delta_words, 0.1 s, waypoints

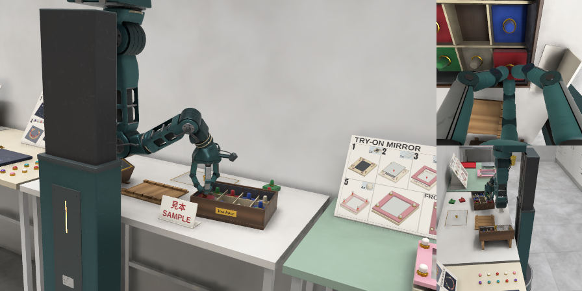R -17 451 1279, 1 100 -2, -76 0 -65, 7, tips 0 -10 152, 11 6 152, -11 6 151. Base. Camera 538, 1 23 97, 100 -6 0

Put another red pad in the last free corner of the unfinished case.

R right 2 down 6 close 7t500513493i480490487m519491488 B501500500
